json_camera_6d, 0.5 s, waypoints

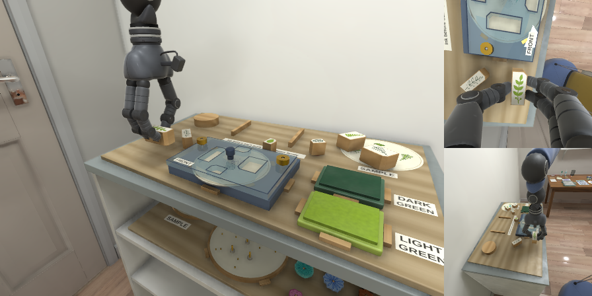R -148 -45 516, 2 92 39, -51 35 -79, 21, tips 0 -21 175, 15 22 178, -15 22 178. Camera 276, -5 -90 -43
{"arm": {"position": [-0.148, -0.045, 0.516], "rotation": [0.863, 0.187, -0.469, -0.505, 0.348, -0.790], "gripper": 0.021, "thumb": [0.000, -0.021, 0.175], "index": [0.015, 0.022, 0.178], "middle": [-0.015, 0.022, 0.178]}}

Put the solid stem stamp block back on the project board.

{"arm": {"position": [-0.209, -0.032, 0.539], "rotation": [0.287, 0.403, -0.869, -0.958, 0.121, -0.260], "gripper": 0.007, "thumb": [0.000, 0.007, 0.162], "index": [0.015, -0.002, 0.169], "middle": [-0.015, -0.003, 0.168]}}
